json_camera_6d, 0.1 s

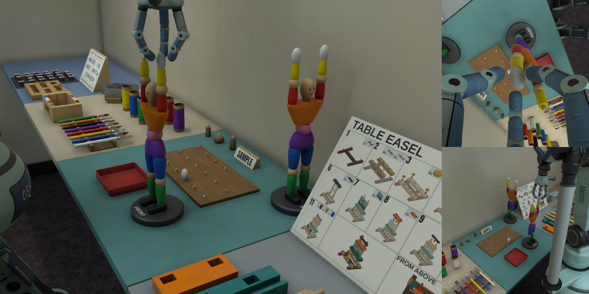R -121 -194 914, -3 92 39, -86 -22 45, 30, tips 0 -23 147, 20 11 147, -20 12 147. Base. Camera 593, 2 -92 -40
{"arm": {"position": [-0.121, -0.194, 0.914], "rotation": [-0.503, 0.324, -0.802, -0.864, -0.221, 0.452], "gripper": 0.030, "thumb": [0.000, -0.023, 0.147], "index": [0.020, 0.011, 0.147], "middle": [-0.020, 0.012, 0.147]}, "base": [0.000, 0.000, 0.000]}

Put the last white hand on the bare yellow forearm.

{"arm": {"position": [-0.120, -0.208, 0.908], "rotation": [-0.503, 0.324, -0.802, -0.864, -0.222, 0.452], "gripper": 0.030, "thumb": [0.000, -0.022, 0.147], "index": [0.020, 0.011, 0.147], "middle": [-0.020, 0.012, 0.147]}, "base": [0.000, 0.000, 0.000]}
